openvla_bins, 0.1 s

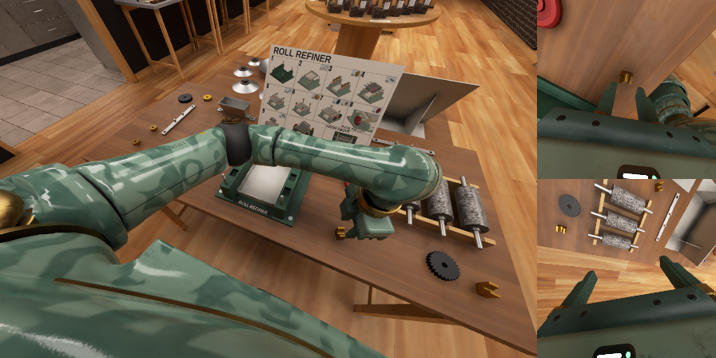R 522 -48 245, 13 29 95, -18 -93 31, 110. L 193 113 431, 1 57 82, -1 82 -57, 34. Base. Camera 1319, 0 -58 -82

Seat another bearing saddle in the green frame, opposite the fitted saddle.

128 128 128 128 128 128 255 129 131 134 126 127 127 101 128 128 128
